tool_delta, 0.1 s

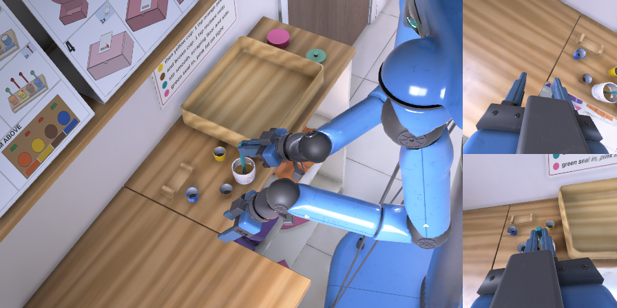R -98 1418 1099, -79 46 40, 45 0 89, 11. L -146 1435 874, -63 76 14, 22 0 98, 54. Base. Camera 1554, -8 79 60, 100 10 0

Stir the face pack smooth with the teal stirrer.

R501501500500499500489 L500500501 B500500500
